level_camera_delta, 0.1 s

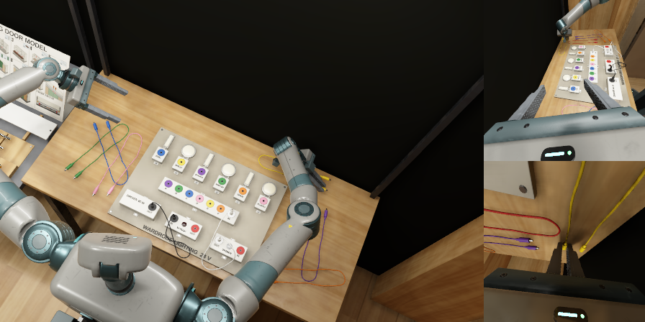R 491 1735 713, 66 70 -26, 36 0 93, 12. L -258 1474 872, 80 59 -10, -12 0 -99, 99. Base. Camera 1751, 10 90 42, 99 -11 0

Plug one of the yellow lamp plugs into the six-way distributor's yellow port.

R500503501500500500489 L501500501 B500500500
